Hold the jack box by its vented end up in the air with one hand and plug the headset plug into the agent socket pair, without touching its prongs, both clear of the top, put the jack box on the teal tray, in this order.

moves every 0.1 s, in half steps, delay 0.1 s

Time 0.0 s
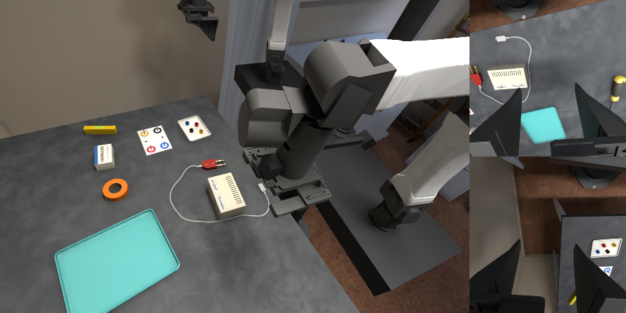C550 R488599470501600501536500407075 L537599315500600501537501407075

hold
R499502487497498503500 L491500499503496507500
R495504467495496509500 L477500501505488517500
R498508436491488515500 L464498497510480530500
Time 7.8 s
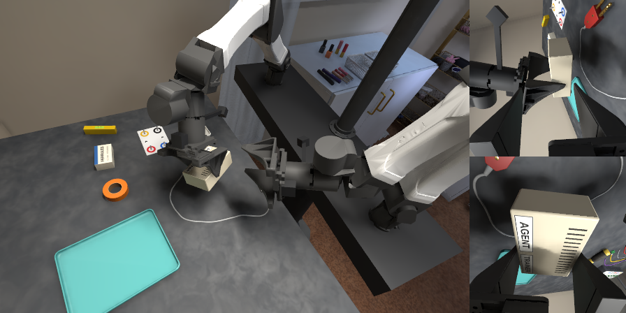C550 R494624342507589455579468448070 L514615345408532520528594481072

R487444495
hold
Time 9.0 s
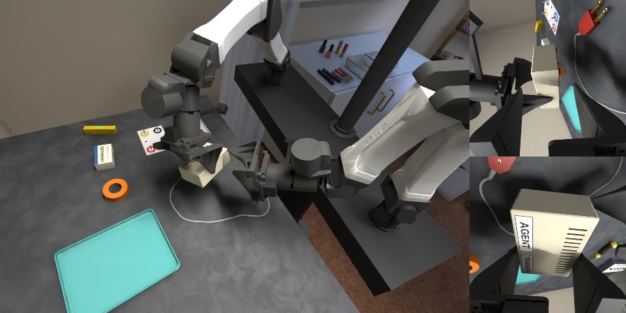C550 R492623343506589454575466443070 L507622348410537523532592478070

L445514509498498505494
L451508507500496504500
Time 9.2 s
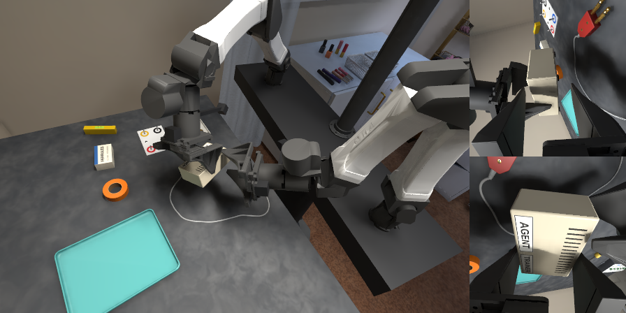C550 R492623343506589454575466443070 L503624349410537523532592477058

L457504507503496503500
L468498507
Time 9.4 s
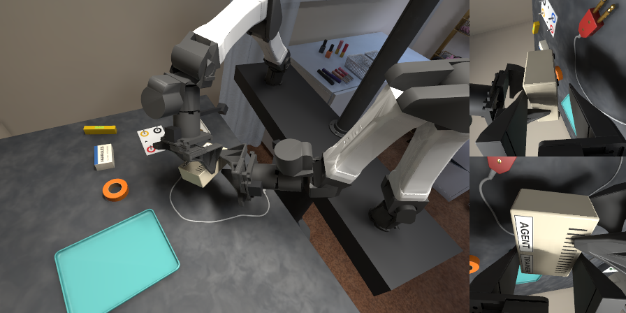C550 R492623343506589454575466443070 L500626349410537522532592477058

hold
L486498503
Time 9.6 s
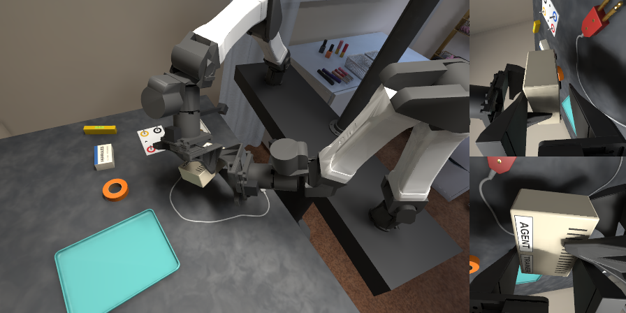C550 R492623343506589454575466443070 L498626349410537522532592478058

hold
L491498504503498501490
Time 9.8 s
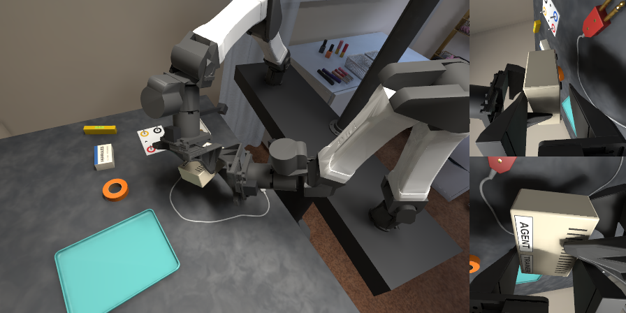C550 R492623343506589454575466443070 L498626349410537522532592478058

hold
hold
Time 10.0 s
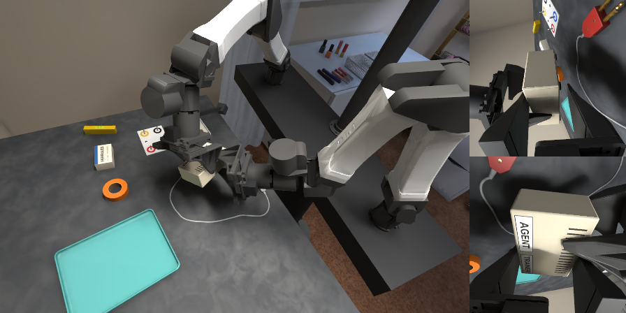C550 R492623343506589454575466443070 L498626349410536522532592479048

hold
L493500503503498501483
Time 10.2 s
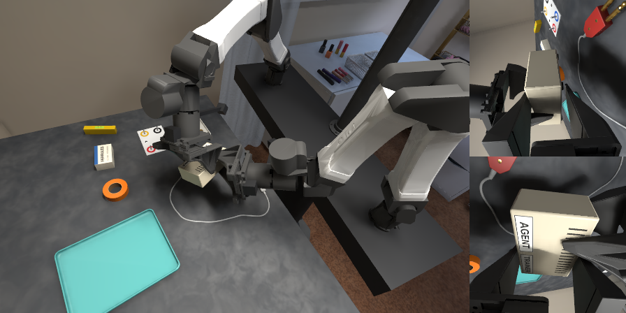C550 R492623343506589454575466443070 L498626349409536522532592479048

hold
hold
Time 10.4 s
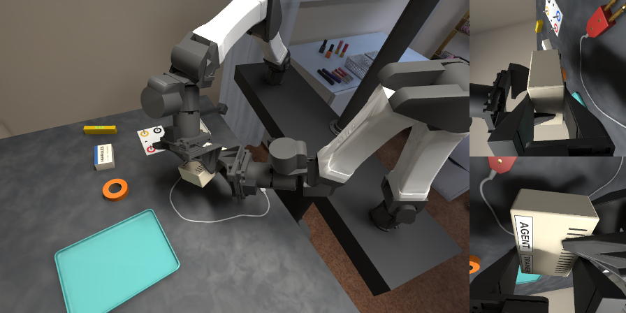C550 R492624343506589454575466443070 L498625350409535522531593479040

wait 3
R500460494491502499500 L488484503503498507500
R501468502496502500510 L480466504503498514500
R501468508497502497500 L480462504504498516500
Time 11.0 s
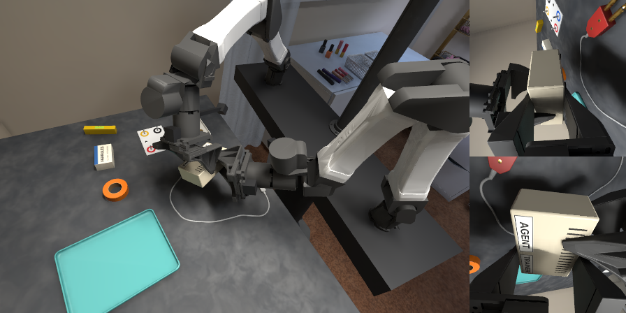C550 R492624343506589454575466443071 L498625350409535522531593479040

R503464514500500496500
R502450521501496497500
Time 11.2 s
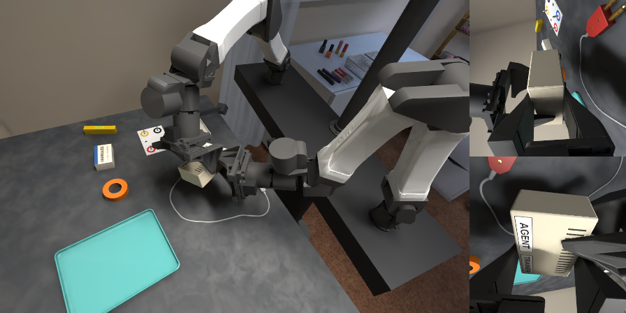C550 R492624344506589454575466443075 L497625349409535522531593479040

R497440529501492497500 L480462504504500516500
R482442529499488498500 L486458502503502518500
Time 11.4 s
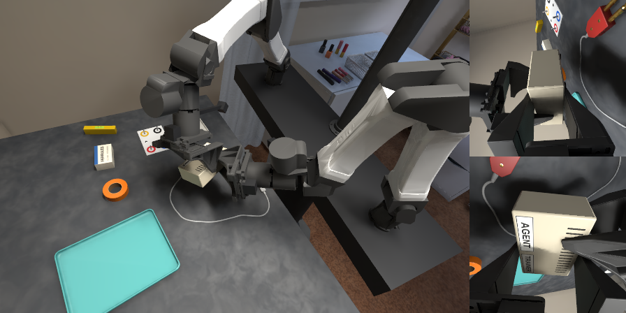C550 R492623345507589456575466443075 L497625350409535522531593479040

R461452531496488502500 L491452499499504520500
R430464539491492506500 L494446502500506522500
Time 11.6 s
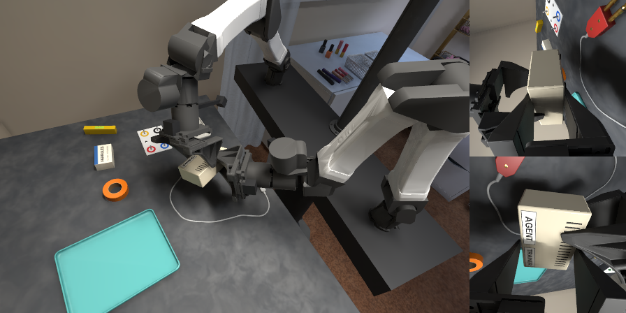C550 R491619346508589456576466444075 L497625349409535522531593479040

R406482556491502510500 L500442504499510524500
R406502586509526505500 L516440502498516522500
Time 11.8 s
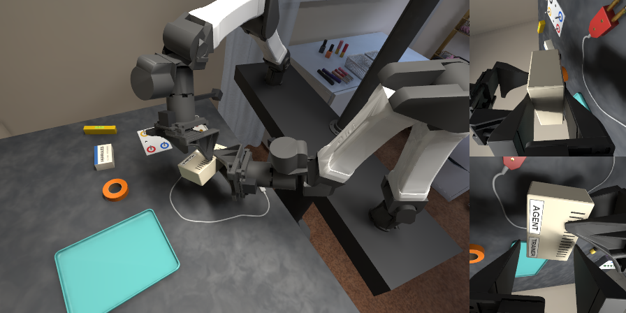C550 R488616348508588454577465447075 L497624350409534523529593479040

R433510607528550495496 L530432499497524525500
R501500603547568487500 L550422490495530526500
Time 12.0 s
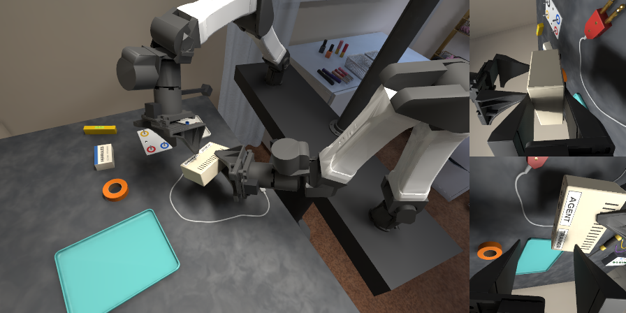C550 R479618354504589455574467442075 L500624349410534525529593477040

R564478588560580484479 L566418482495532526500
R604450565561582486500 L573420472495530524500
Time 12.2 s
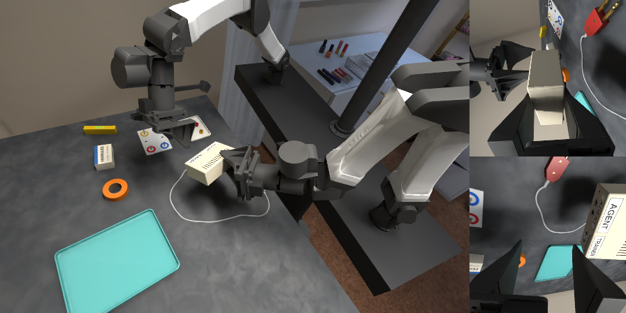C550 R477621362502593464563471428060 L503621348410532529525594475040

R621438543557576487500 L571426467496526521500
R615464527552562490500 L553434465498516520500
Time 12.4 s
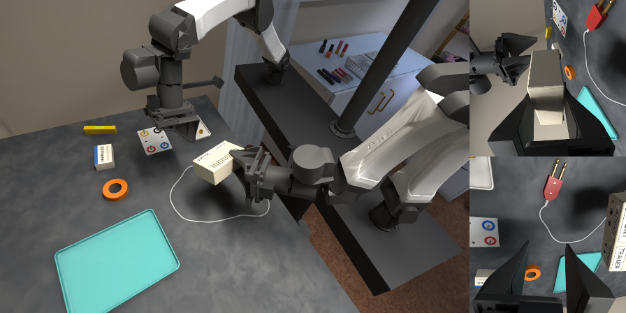C550 R484619365501597478549480415051 L508617344410529533520594473040

R591506517543548489500 L532442467497506519500
R550546501528532495500 L518456480498504516500
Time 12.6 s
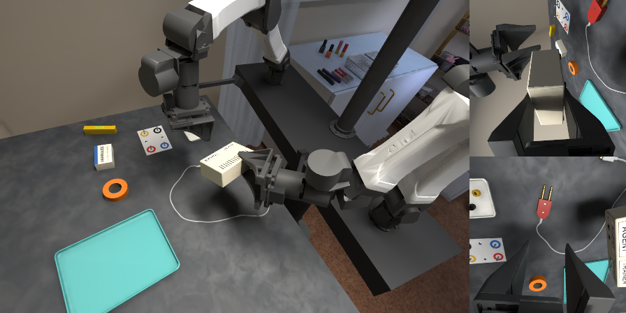C550 R494616366502599489537489408051 L512613341410526534517595472040

R516578487514516498500
R501608487510506498500
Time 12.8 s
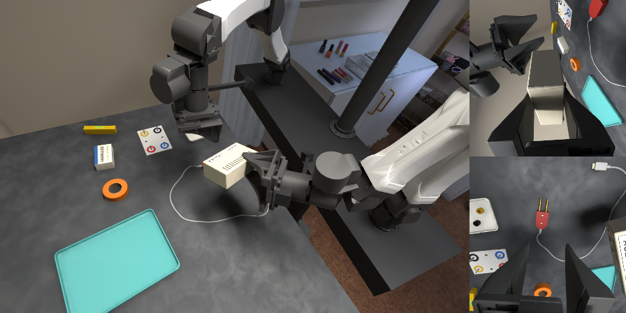C550 R498617366503600494531493405051 L513611339409525534515595472040

R497628493511500495500
R500630500513500495500
